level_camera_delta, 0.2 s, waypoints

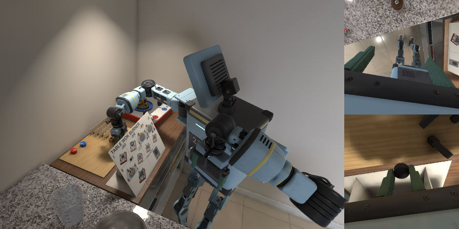R -238 853 955, 19 98 -7, 29 1 96, 31. L 177 538 462, 0 100 0, -65 0 76, 110. Base. Camera 1825, 5 54 84, 99 -10 0

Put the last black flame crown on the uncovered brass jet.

R523468610501500499490 L500500500500500500500 B500500500
